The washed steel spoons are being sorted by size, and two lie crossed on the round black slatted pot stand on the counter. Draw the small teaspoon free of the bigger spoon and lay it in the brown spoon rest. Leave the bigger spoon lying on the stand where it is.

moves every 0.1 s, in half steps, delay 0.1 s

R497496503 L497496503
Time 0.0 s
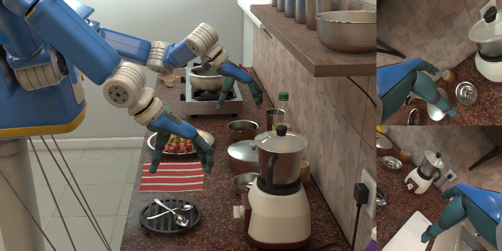C521 R492610471500600500600500509096t515488623i521606624m504606625e408505470 L534609564500600500400500491096t515512623i521394624m504394625e475588634

Lm500502500
Li498500500m500519499
Li496500500m500544485
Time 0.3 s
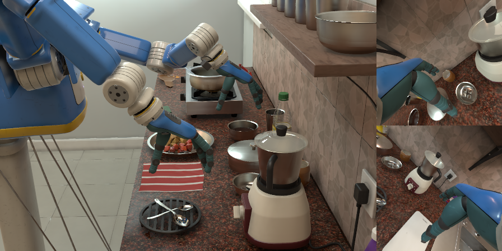C521 R492610471500600500600500509096t515488623i521606624m504606625e408505470 L534609564500600500400500491096t515512623i521394624m504394625e475588634

Li495500500m501555462
Lm502540457
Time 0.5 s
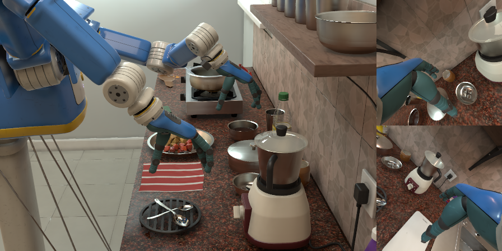C521 R492610471500600500600500509096t515488623i521606624m504606625e408505470 L534609564500600500400500491092t515512623i519395624m504417622e475588634

Li498500500m502517469
Lm501504487
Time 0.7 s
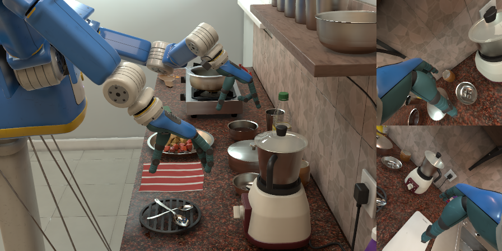C521 R492610471500600500600500509096t515488623i521606624m504606625e408505470 L534609564500600500400500491073t515512623i516395624m505452591e475588634

Lm500502493
Lt500499500i500501500m500500495
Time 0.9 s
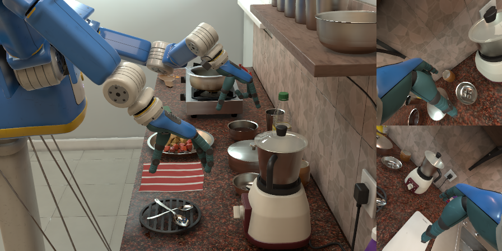C521 R492610471500600500600500509096t515488623i521606624m504606625e408505470 L534609564500600500400500491072t515512623i516395624m506456579e475588634

L489498496500504500500t500489501i500511501m500500497e501496502
L477500488500510500500t500486501i500512501e505486509
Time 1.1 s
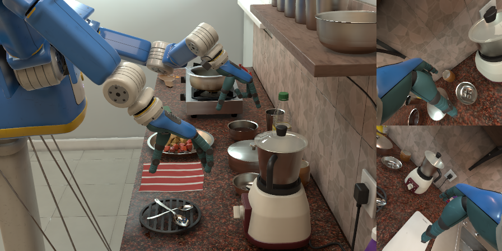C521 R492610471500600500600500509096t515488623i521606624m504606625e408505470 L534609564500600500400500491071t515512623i516395624m506457575e475588634

L461502475499520498500t500485501i500515501e506482516
L448508465499528498500t500487500i500514500e506482516
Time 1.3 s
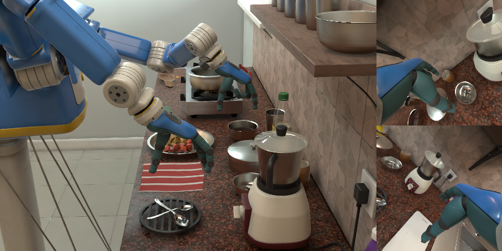C521 R492610471500600500600500509096t515488623i521606624m504606625e408505470 L533609562500600500400500494057t515503624i516405625m506456574e476587634

L437516458500534500500t500487500i500513500e500496510
L432524455500536500500t500487500i500512500e497512503
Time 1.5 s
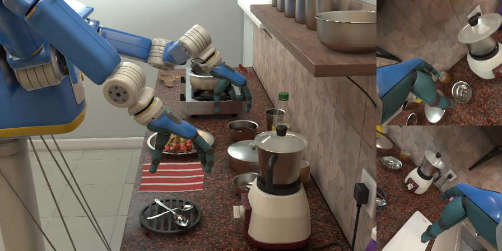C521 R493610471500600500600500509096t515488623i521606624m504606625e408505470 L530609560500600500400500500048t515497624i516411625m506456575e476585636

L429532455498538501500t500488500i500512500
L432540455498540501500t500490500i500512500
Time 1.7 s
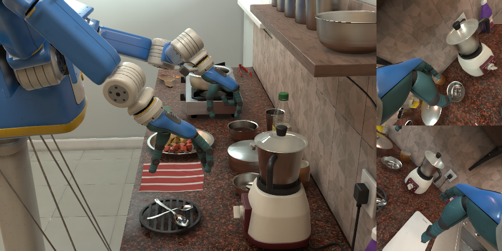C521 R492610471500600500600500509096t515488623i521606624m504606625e408505470 L522612555501600500401501515033t515487624i516421625m506456575e476586637

R498496501 L433546456500540500500t500491500i500512500
L437550458500540500500t500491500i500510500
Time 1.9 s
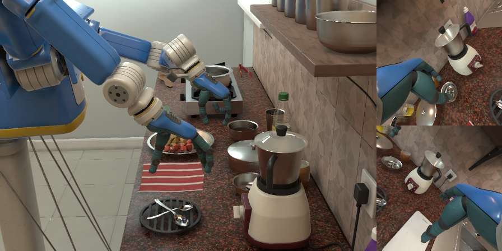C521 R492610471500600500600500509096t515488623i521606624m504606625e408506470 L515616550500600500404500528023t515480624i516429625m506456574e475589637

L440556461500538500500t500491500i500505500
L444560463498540501500t500496499i500505499
